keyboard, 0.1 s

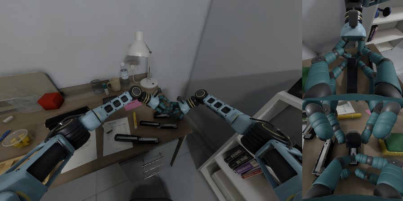R 118 513 437, -79 61 -5, -7 0 100, 0, tips 1 1 132, 19 13 105, -19 13 106, -19 -12 106. L 99 447 437, 85 52 6, 7 0 -100, 40, tips 19 28 131, 19 -28 131, -19 -19 133, -19 19 133. Base. Head 0 42. Camera 543, 0 67 74, 100 0 0

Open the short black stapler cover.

L> a4 r5 j1
